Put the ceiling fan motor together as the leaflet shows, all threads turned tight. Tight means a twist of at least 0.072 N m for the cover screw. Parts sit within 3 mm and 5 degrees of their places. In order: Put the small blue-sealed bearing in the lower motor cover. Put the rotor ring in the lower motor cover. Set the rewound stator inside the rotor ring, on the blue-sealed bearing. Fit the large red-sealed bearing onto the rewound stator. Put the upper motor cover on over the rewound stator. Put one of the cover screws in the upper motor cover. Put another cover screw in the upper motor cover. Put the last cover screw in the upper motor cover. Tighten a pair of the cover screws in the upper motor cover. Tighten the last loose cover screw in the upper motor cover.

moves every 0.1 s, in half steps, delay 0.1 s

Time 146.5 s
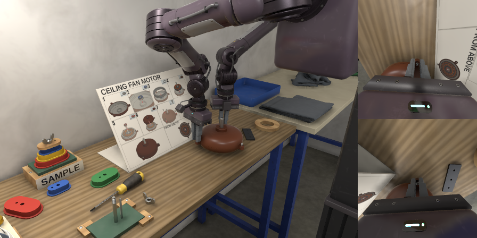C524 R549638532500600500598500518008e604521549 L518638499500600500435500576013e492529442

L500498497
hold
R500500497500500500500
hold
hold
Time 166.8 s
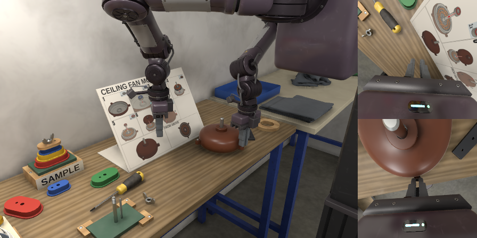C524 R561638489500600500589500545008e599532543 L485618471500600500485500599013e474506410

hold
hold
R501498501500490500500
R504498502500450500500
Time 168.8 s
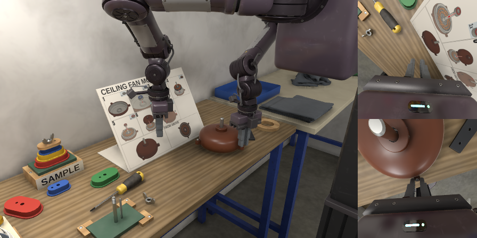C524 R561638489500600500575500567013e597530543 L485618471500600500485500599013e474506410

R505500503500392500487
R503498503500434500500
R503498500500486500500
R500498497499546501500
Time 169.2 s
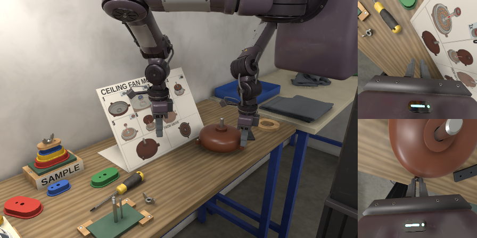C524 R562638490500600500534500594008e593525543 L484618471500600500485500599013e474506411

R500498494499594501500
R499498496500614500500e526534499
R499498496500608500510
R500498497500566500505
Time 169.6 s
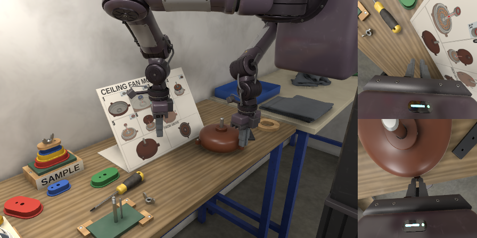C524 R561638489500600500589500545008e599533543 L484618471500600500485500599013e474506410

R501498499500522500500
hold
R501498499500490500500
R504498502500450500500
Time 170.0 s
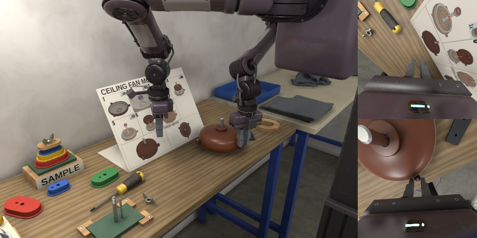C524 R561638489500600500592500538013e600533543 L485618471500600500485500599013e474506411

R505500503500408500500e476468503
R505500503500388500500
R505498503500392500487
R504498502500432500500
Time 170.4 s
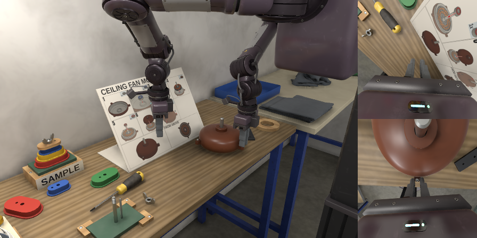C524 R562638490500600500541500591008e594526543 L484618471500600500485500599013e474506411

R504498499500486500500
R503498497499546501500
R500500494499594501500e524526503
R500500494500614500500
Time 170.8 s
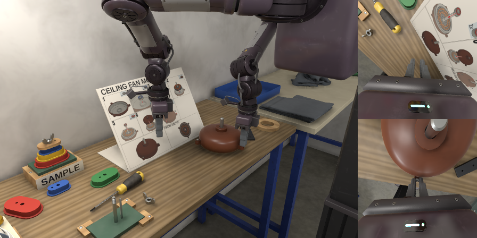C524 R561638489500600500564500577008e596529543 L484618471500600500485500599013e474506410

R499498496500608500510
R500498497500568500505
hold
hold
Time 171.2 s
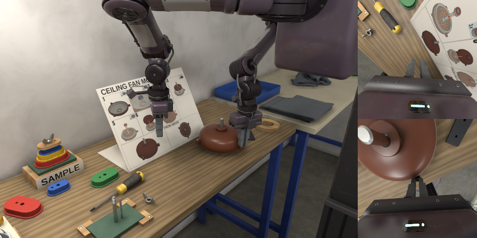C524 R561638489500600500594500535018e600534543 L484618471500600500485500599013e474506411

hold
hold
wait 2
R503500500500452500500
R506500500500402500500e474468501
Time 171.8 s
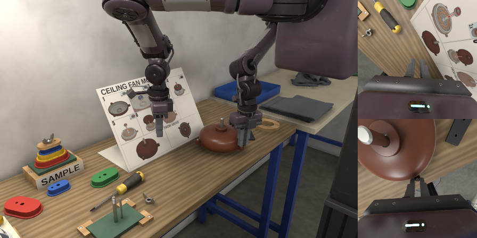C524 R561638489500600500592500540013e599532543 L484618471500600500485500599013e474506411

R507498502500384500500
R507498505500392500487
R504500502500434500500
R503500500500486500500
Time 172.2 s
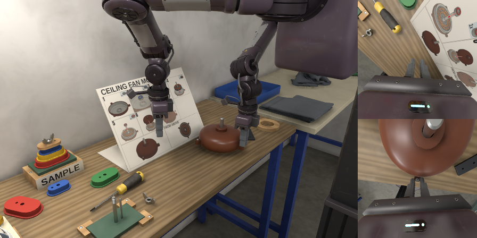C524 R562638490500600500536500593013e594526543 L484618471500600500485500599013e474506411

R501498499500546500500e508512501
R499498496500592500500
R500500494500612500500
R499500496500608500505
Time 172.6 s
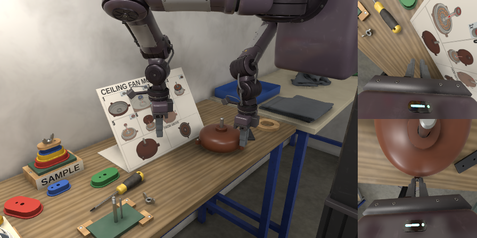C524 R561638489500600500572500570008e598531543 L484618471500600500485500599013e474506411

R500498497500568500500
hold
hold
R501500499500490500500e493492501
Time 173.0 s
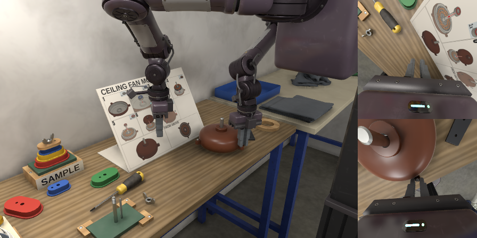C524 R561638489500600500594500535013e600534543 L484618471500600500485500599013e474506411

R503500500500450500500e483478502
R505498503501408501500
R507498505501388501500
R505500503500392500487
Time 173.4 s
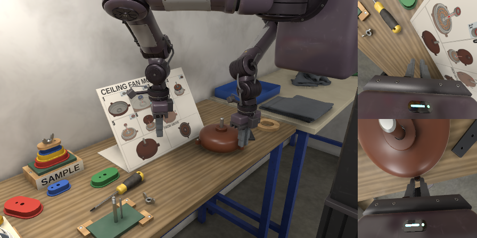C524 R561638489500600500567500574013e596528543 L484618471500600500485500599013e474506411

R504498502500434500500
R503498500500486500500e493490501
R502500496499546501500
R500500494499592501500
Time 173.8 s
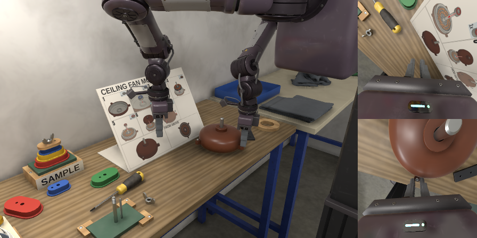C524 R562638490500600500539500592012e595527543 L484618471500600500485500599013e474506411

R500500494499612499500
R499500496499610499505e521532497
R500500497500568500500
hold
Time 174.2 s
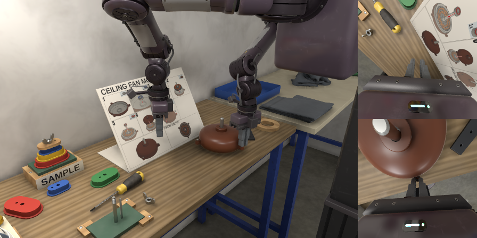C524 R561638489500600500592500539008e599533543 L485618471500600500485500599013e474506410

hold
R503498497500492500500
R503498500500452500500
R505498503500408500500
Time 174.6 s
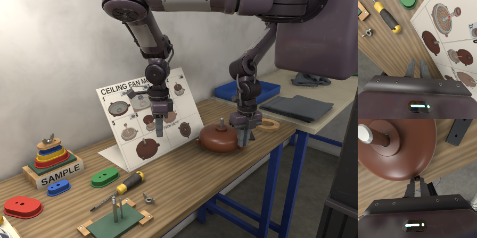C524 R561638489500600500591500542013e598532543 L484618471500600500485500599013e474506410

R507500505500388500500
R505500503499392501487e474460501
R504498502499432501500
R503498500500486500500
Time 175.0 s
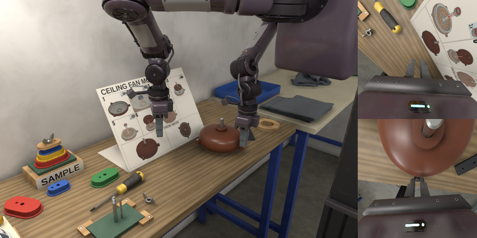C524 R562638490500600499536501593012e594525543 L484618471500600500485500599013e474506411

R500500497500546500500
R500500494500592500500
R499500496500614500500
R499500496500610500510
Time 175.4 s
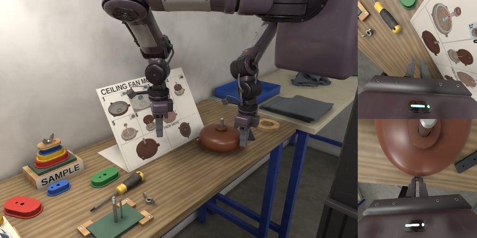C524 R561638489500600500571500570008e598531543 L485618471500600500485500599013e474506411

R500500497500568500505e511518498
hold
hold
R501498499500490500500
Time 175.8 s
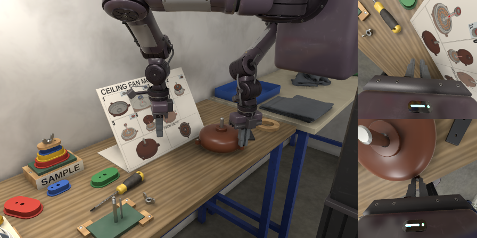C524 R561638489500600500593500535017e600533543 L484618471500600500485500599013e474506410

R503498500500450500500
R505498503500408500500
R507500505500388500500
R505500503500392500487e470460500
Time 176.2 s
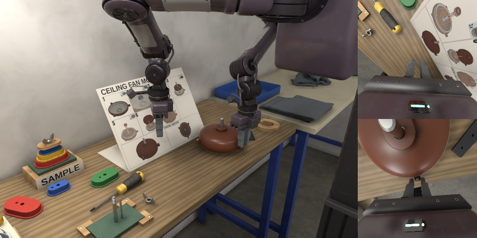C524 R561638489500600500567500574013e596529543 L484618471500600500485500599013e474506411

R504498502501434501500
R503498500500478500500
hold
hold
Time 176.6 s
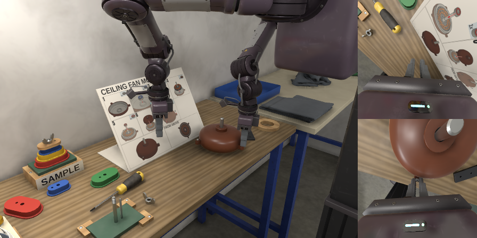C524 R562638490500600500532500595008e593525543 L484618471500600500485500599013e474506411

R503498497500550500500
R500498494500598500500
R499498496500614500500
R499498496500608500510
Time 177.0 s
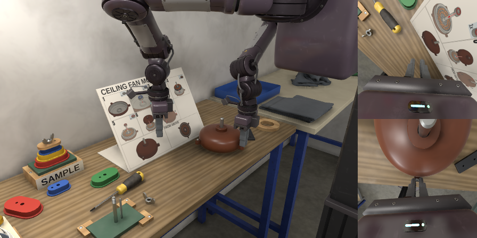C524 R561638489500600500564500577008e596529543 L484618471500600500485500599013e474506411

R500498497500568500505e513516499
hold
hold
R501500499501490501500
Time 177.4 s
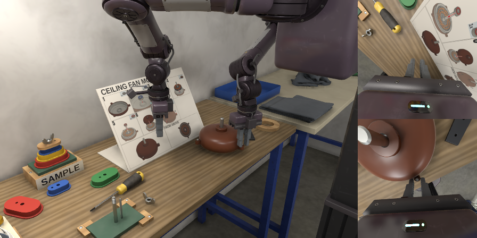C524 R561638489500600500594500535018e600534543 L485618471500600500485500599013e474506411

R503500500501450501500
R505498503500408500500
R507498505500388500500
R507498505500392500487e470460500
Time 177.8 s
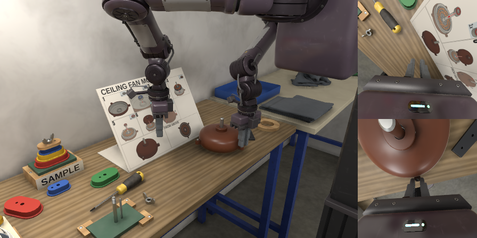C524 R561638489500600500567500574013e596529543 L484618471500600500485500599013e474506411

R504500502500434500500
R504500499500486500500
R503500497500546500500
R500500494500592500500
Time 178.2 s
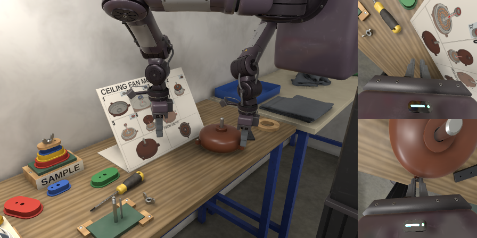C524 R562638490500600500539500592008e595527543 L484618471500600500485500599013e474506411

R499500496500614500500
R499500496499610501510e526532499
R500500497499568501505
hold
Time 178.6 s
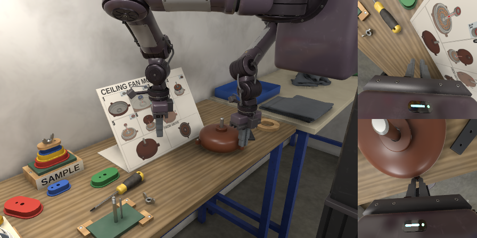C524 R561638489499600500592501539008e600533543 L485618471500600500485500599013e474506410

hold
R501498499500490500500
R504498502500450500500
R505498503500408500500
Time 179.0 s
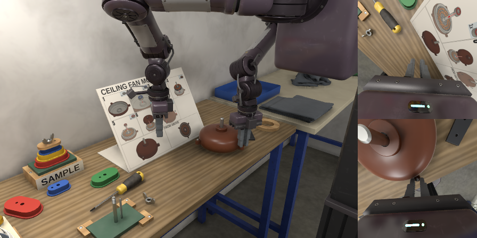C524 R561638489500600500591500542013e599532543 L484618471500600500485500599013e474506410

R505498503500388500500
R505498503500392500487e469460498
R504500502500434500500
R503500500500484500500
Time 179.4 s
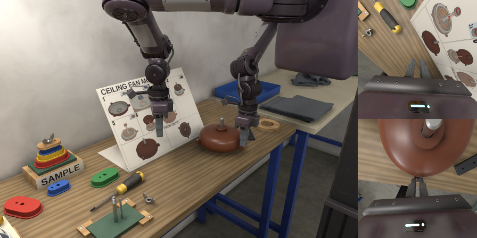C524 R562638490500600499536500593008e594525543 L484618471500600500485500599013e474506411

R503500497500546500500
R500500494500594500500
R499500496500614500500
R499500496500608500510
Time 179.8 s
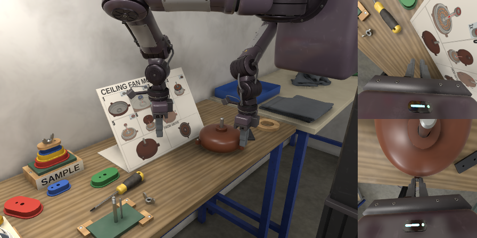C524 R561638489500600500572500570008e598531543 L484618471500600500485500599013e474506411

R500500497500568500505
hold
hold
R503498500500490500500
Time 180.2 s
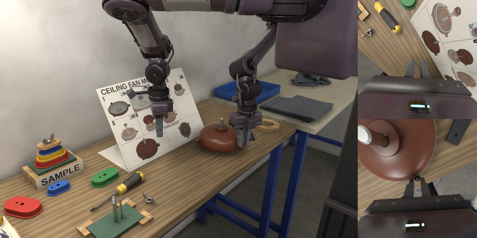C524 R561638489500600500594500535016e601534543 L484618471500600500485500599013e474506411

R504498502500450500500e483478502
R506500500500408500500
R505498503501388501500
R505498503500392500487
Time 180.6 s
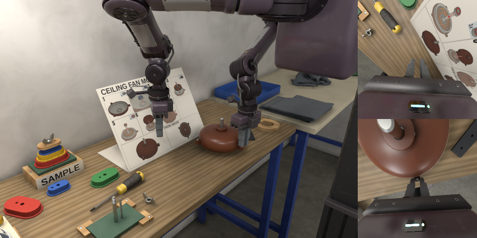C524 R562638489500600500567500574013e596529543 L484618471500600500485500599013e474506411

R504498502500434500500
R503500500499486501500e494490500
R500500497499546501500
R499500496500592500500
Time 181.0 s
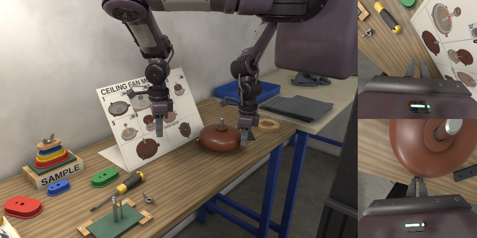C524 R562638490500600500539500592008e595527543 L484618471500600500485500599013e474506411

R498500494500614500500
R499500496500610500510
R500500497500566500505
R501500499500522500500
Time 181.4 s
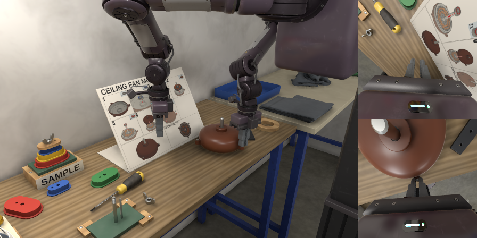C524 R561638489500600500592500539008e600534542 L485618471500600500485500599013e474506411

hold
hold
hold
hold
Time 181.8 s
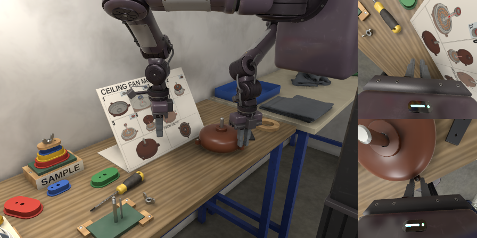C524 R561638489500600500594500535013e601534542 L484618471500600500485500599013e474506411

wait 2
R504498502500452500500e484478503
R507498502500402500500
R505498503500384500500
R505498503500392500487
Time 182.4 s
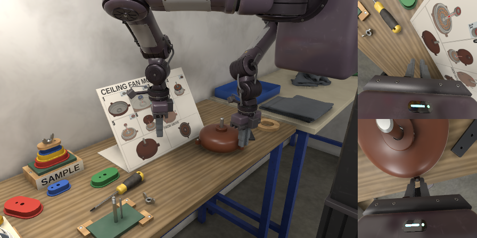C524 R562638489500600500567500574013e596529543 L485618471500600500485500599013e474506411

R504498502499434501500
R503500500499486501500e494490500
R503500497500546500500
R499498496500592500500
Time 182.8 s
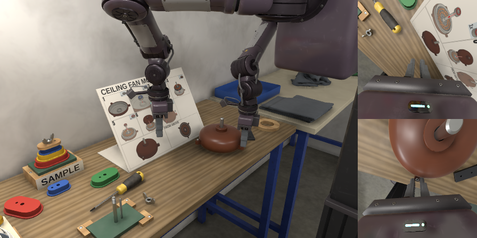C524 R562638490500600499535501594013e594526543 L484618471500600500485500599013e474506411

R499500496500612500500
R497500497500608500505
R499498499500568500500
R501498499
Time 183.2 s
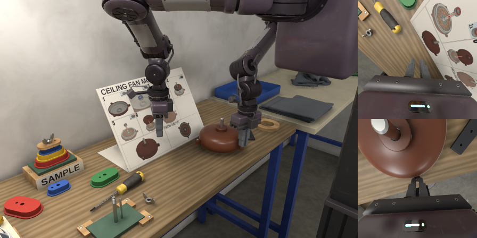C524 R561638489500600500592500539008e601534543 L485618471500600500485500599013e474506411

hold
R503498500500490500500
R504500502500450500500e483480502
R506500500500408500500
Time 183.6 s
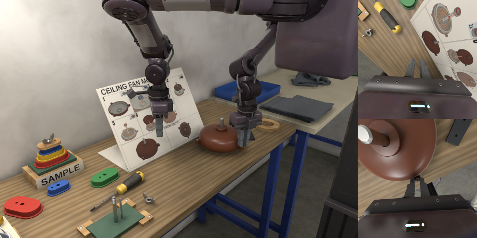C524 R561638489500600500591500542013e599533543 L484618471500600500485500599013e474506411

R505498503500388500500
R505498503500392500487e472462501
R504498502499434501500
R503500500500486500500
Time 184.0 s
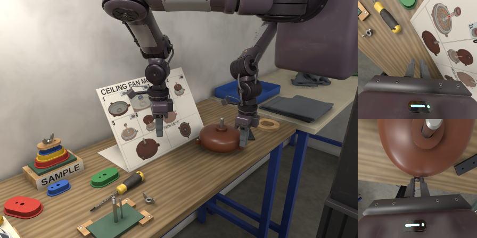C524 R562638490500600500536500593013e594526543 L484618471500600500485500599013e474506411

R501500499500546500500
R499500496500592500500
R499500496500614500500
R497500497500608500505e524532497
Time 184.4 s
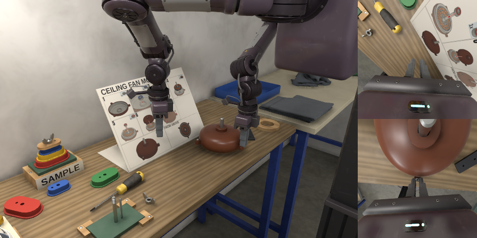C524 R561638489500600500571500570008e599532543 L485618471500600500485500599013e474506410

R499500499500568500500
hold
hold
R503500500501490501500
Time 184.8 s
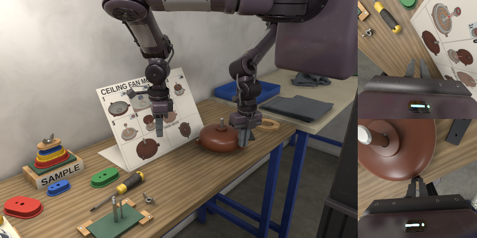C524 R561638489500600500594500535010e600534543 L485618471500600500485500599013e474506411

R506498500501450501500
R506498500500408500500
R505498503500388500500e469460501
R505498503500392500487
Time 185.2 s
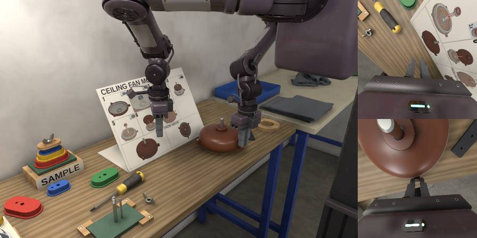C524 R561638489500600500567500574013e596529543 L485618471500600500485500599013e474506411

R504498502500432500500
R503500500500486500500
R501500499500546500500
R500500494500592500500
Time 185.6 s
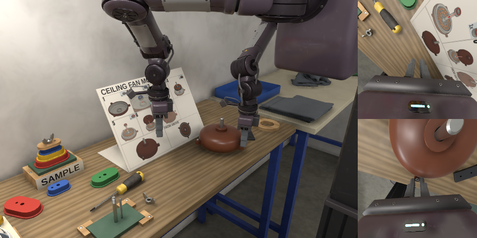C524 R562638490500600500539500592009e595528543 L484618471500600500485500599013e474506411

R499500496499612501500e526532499
R499500496499608501505
R500498497500568500500
hold
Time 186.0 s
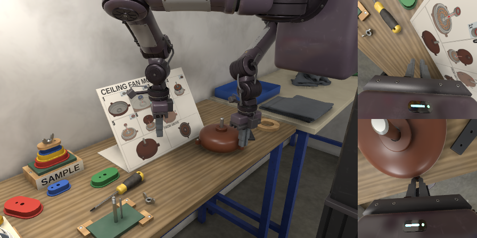C524 R561638489500600500592500539008e600534543 L484618471500600500485500599013e474506411

hold
R503498497500490500500
R504498499500450500500
R505500503500408500500
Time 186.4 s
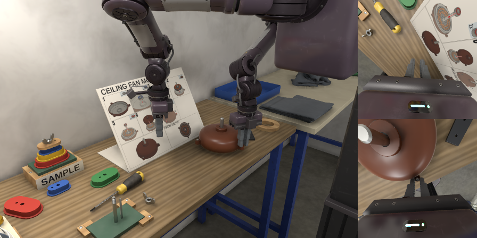C524 R561638489500600500590500543013e599533543 L484618471500600500485500599013e474506411

R505500506500388500500
R504498504500394500487e472462501
R504498502500434500500
hold
